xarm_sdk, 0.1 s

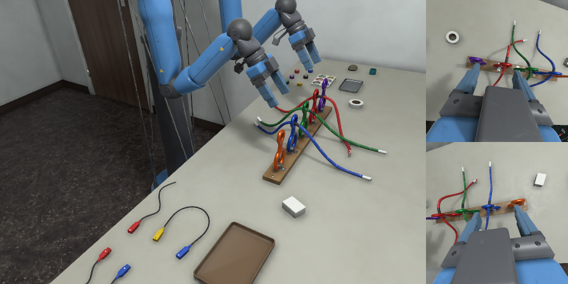R 467 -153 990, 56 6 -83, 1 -100 -7, 75. L 468 147 991, 56 -7 -83, -1 -100 8, 75. Base. Camera 813 -991 1442, -48 67 -56, 83 55 -6
right.set_servo_cartesian([467.3, -152.7, 989.7, -175.2, -33.9, -2.0])
right.set_gripper_position(680)
left.set_servo_cartesian([467.8, 146.7, 991.0, 174.8, -33.7, 2.4])
left.set_gripper_position(678)
base.move(0.0, 0.0, 0.0)

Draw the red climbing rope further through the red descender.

finish()
